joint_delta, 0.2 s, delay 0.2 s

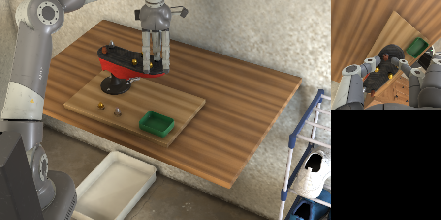R joints -6 42 -49 69 0 99 101, 657 -232 204, 0 0 -100, -98 -18 0, 28, tips 0 -27 176, 30 123 158, 0 24 178, -30 123 159. Torso joints 683. Camera -823 -575 1211, 75 17 -64, 19 -98 -3

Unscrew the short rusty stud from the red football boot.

R496504501518515475506499t500500500i500502498m500500500r500502498
